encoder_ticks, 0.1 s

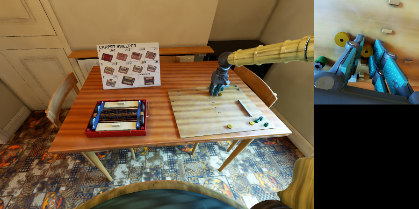R joints 130 51 26 92 -63 -60 31, 767 -496 805, 1 1 -100, 20 98 1, 20. Torso joints 521. Base. Head -8 44. Camera 131 -13 1372, 71 -10 -70, -15 -99 0
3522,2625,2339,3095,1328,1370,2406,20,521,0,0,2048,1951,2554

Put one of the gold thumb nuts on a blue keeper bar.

3527,2625,2338,3096,1330,1367,2409,0,521,0,0,2048,1951,2554
